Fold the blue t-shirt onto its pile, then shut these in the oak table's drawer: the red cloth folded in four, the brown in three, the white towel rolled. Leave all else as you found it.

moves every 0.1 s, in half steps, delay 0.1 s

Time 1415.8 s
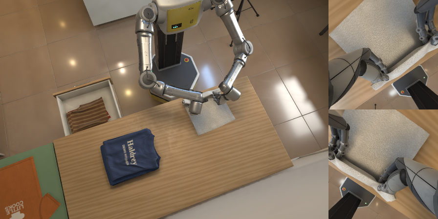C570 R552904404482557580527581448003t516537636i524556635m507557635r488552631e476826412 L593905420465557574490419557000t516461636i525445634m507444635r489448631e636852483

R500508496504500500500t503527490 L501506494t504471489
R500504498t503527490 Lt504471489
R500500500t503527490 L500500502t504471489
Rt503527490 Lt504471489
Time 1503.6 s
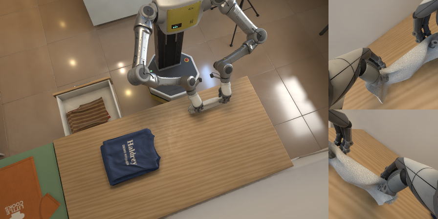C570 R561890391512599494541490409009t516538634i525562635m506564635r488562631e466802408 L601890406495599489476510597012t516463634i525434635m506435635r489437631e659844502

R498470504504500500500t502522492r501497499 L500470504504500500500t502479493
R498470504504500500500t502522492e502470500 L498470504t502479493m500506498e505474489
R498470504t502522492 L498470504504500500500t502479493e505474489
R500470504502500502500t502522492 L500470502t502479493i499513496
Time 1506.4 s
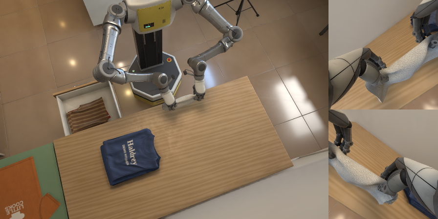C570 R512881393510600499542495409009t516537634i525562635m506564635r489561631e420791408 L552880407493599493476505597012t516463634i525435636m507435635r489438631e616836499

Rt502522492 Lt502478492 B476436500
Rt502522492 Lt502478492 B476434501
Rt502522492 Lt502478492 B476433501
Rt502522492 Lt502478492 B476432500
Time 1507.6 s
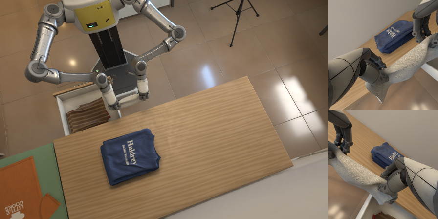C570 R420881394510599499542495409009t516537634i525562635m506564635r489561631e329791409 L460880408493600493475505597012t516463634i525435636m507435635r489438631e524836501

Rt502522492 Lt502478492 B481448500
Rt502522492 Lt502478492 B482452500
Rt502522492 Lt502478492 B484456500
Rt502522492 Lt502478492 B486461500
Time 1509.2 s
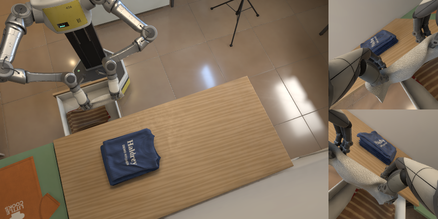C570 R377881394510600499542495409009t516537634i525562635m506564635r489561631e281791410 L416880409493599493475505597012t516463634i525435636m507435635r489438631e476836502

Rt502522492 Lt502478492
Rt502522492 Lt502478492
Rt502522492 Lt502478492
Rt502522492 Lt502478492
Rt502522492 Lt502478492
R487502509t502522492 L487502509t502478492
R463508520t502522492 L465508520t502478492
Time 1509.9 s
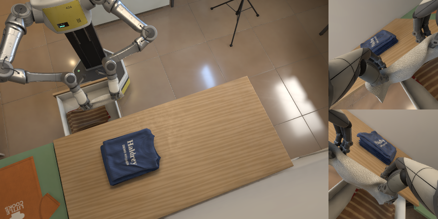C570 R377881394510600499542495409009t516537634i525562635m506564635r489561631e281791410 L416880409493600493475505597012t516463634i525435636m507435635r489438631e476836502

R448512530t502522492 L448512528t502478492
R444514532t502522492 L442512531t502478492
R444514532t502522492e457508507 L444514530t502478492
R444516530t502522492e459506509 L444516530t502478492
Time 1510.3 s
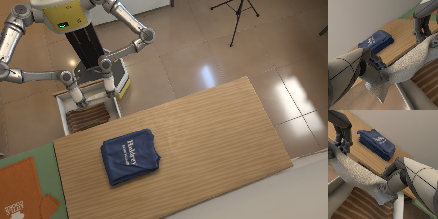C570 R366884400510599499542495409009t516537634i525562635m506564635r489561631e270794411 L405883415493599492475506597012t516463634i525435636m507435635r489438631e471843500

R446514530500502500500t502522492 L446516530t502478492
R446514530t502522492 L446514530t502478492
R446514532t502522492 L446514532t502478492e470522484
R446514532t502522492 L446514532t502478492
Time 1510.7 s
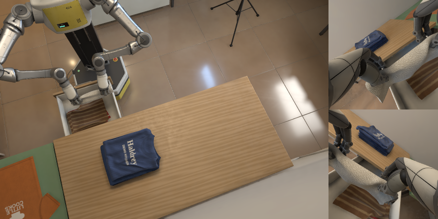C570 R354887406510599498541494409009t516537634i525562635m506564635r489561631e260797414 L394887421493599492475506597012t516463634i525435636m507435635r489438631e465850497

R450522528t502522492 L450520528t502478492
R457536525t502522492e470524513 L457534525t502478492
R461542522t502522492e478528512 L463542522t502478492
R463544520t502522492e478528512 L465544520t502478492
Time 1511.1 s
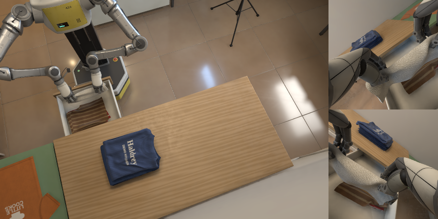C570 R344892412510599498541494409009t516537634i525562635m506564635r489561631e253800417 L384892426493600493475505597012t516463634i525435636m507435635r489438631e459855496

R463544522t502522492e476534515 L463544520t502478492
R463544524500500502500t502522492e476534515 L463542522t502478492
R472544519t502522492e487532510 L472544519t502478492
R486544512t502522492e497532506 L486544512t502478492
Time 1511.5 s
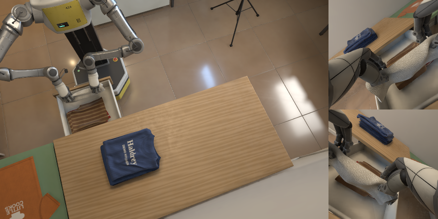C570 R336902416510600498541495409009t516537634i525562635m506564635r489561631e248808420 L376902430493600493475505597012t516463634i525435636m507435635r489438631e453862497

R497542508t502522492e506532503 L497542508t502478492
R500542504t502522492e508532503 L501544508t502478492
R499542506t502522492e508532503 L501544508t502478492
R499542508t502522492e510532503 L499542508t502478492
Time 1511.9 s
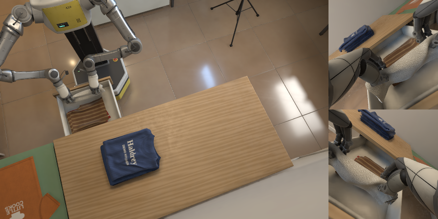C570 R334912417509600498541495409009t516537634i525562635m506564635r489561631e248815421 L374912432493600493475505597012t516463634i525435636m507435635r489438631e450866500

R499538506t502522492e508528503 L499538508t502478492
R500528504t502522492e506522503 L502528504t502478492
R500522502t502522492e506518503 L502522502t502478492
R500520504t502522492e506516503 L502522504t502478492
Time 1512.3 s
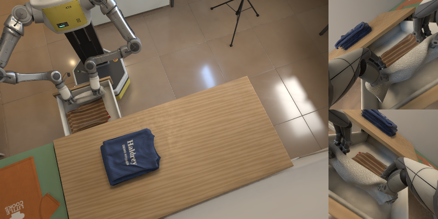C570 R334921418509600499541495409009t516537634i525562635m506564635r489561631e249821422 L374920433493600493475505597012t516463634i525435636m507435635r489438631e449868503

R500520504t502522492e506516503 L500520504t502478492
R500520504t502522492e506516503 L500520504t502478492
R500514504t502522492e504512502 L502514504t502478492
R500506502t502522492e502504500 L502506504t502478492
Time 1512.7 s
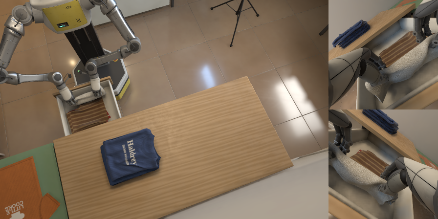C570 R333926419510600498541495409009t516537634i525562635m506564635r489561631e250825423 L373926433493600493475505597012t516463634i525435636m507435635r489438631e448870504

Rt502522492 L502500502t502478492
Rt502522492 Lt502478492
Rt502522492 Lt502478492
Rt502522492 Lt502478492
Rt502522492 Lt502478492
R502496502t502522492 L502498502t502478492
Rt502522492 Lt502478492
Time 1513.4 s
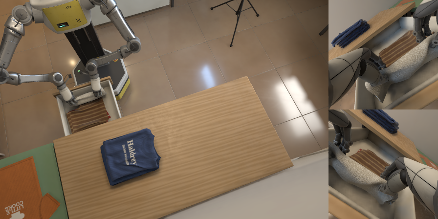C570 R333927419510600498541495409009t516537634i525562635m506564635r489561631e250826423 L374927433493600493475505597012t516463634i525435636m507435635r489438631e448870505

Rt502522492 Lt502478492
R502498502t502522492 Lt502478492
Rt502522492 Lt502478492
Rt502522492 Lt502478492
R500504502t502522492 L502504502t502478492
R500508502t502522492 L502508502t502478492
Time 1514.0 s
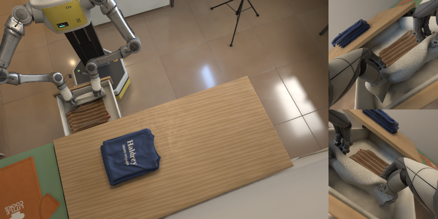C570 R334927419510600498541495409009t516537634i525562635m506564635r489561631e251826423 L374927433493600493475505597012t516463634i525435636m507435635r489438631e448870505

R500510502t502522492 L500510502t502478492
R500510502t502522492 L500510502t502478492
R500510504t502522492 L502510502t502478492
R500510504t502522492 L502510502t502478492
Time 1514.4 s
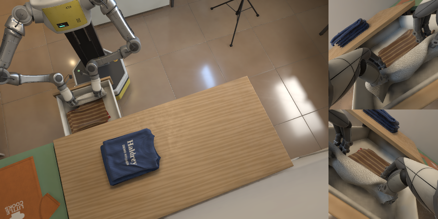C570 R334929419510600498541495409009t516537634i525562635m506564635r489561631e251827423 L374929433493600493475505597012t516463634i525435636m507435635r489438631e448871505

R499508506t502522492 L499508506t502478492
R499506508502500500500t502522492 L499506508502500500500t502478492
R499506508t502522492 L499506508t502478492
R497506508t502522492 L499506508t502478492
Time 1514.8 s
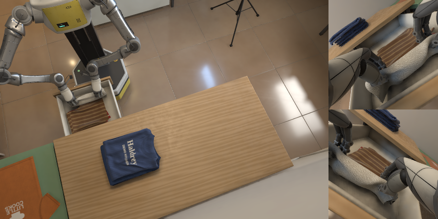C570 R333931420510600499541495409009t516537634i525562635m506563635r489561631e251829424 L373931434493600493475505597012t516463634i525435636m507435635r489438631e447872506

R497504510502500500500t502522492 L499506510t502478492
R497504510t502522492e506500497 L499506510502500500500t502478492
R497506510504500502500t502522492 L499504510504500500500t502478492
R499504508506500503500t502522492 L499504508506500503500t502478492e503494494
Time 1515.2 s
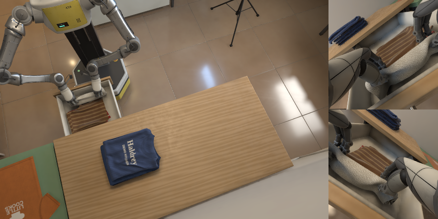C570 R333933421510600500541496409009t516537634i525562635m506563635r489561631e251830424 L373933436493600494475504597012t516463634i525435636m507435635r489438631e447873507

R499502508506500503500t502522492 L499504508506500503500t502478492
R497504508506500503500t502522492 L499504510506500503500t502478492
R497504510506500503500t502522492 L497504510506500503500t502478492
R497504510506500503500t502522492 L499504510506500501500t502478492
